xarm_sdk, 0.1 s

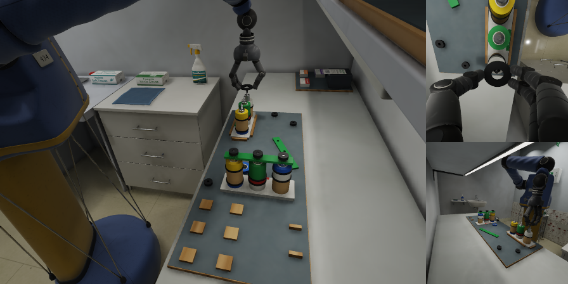R 844 124 180, -1 -1 -100, -91 41 0, 49, tips 0 -37 176, 15 35 178, -15 34 178. Camera 560 -896 600, 9 82 -56, 98 -16 -8
arm.set_servo_cartesian([844.1, 124.0, 179.8, 179.8, -0.4, -114.0])
arm.set_gripper_position(273)
arm.move_thumb(0.0, -36.8, 176.3)
arm.move_index(15.2, 35.4, 177.9)
arm.move_middle(-15.2, 33.9, 177.5)

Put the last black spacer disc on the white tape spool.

arm.set_servo_cartesian([845.1, 124.3, 165.8, 179.8, -0.4, -114.0])
arm.set_gripper_position(192)
arm.move_thumb(0.0, -27.0, 174.3)
arm.move_index(15.2, 27.0, 176.1)
arm.move_middle(-15.2, 26.3, 175.8)
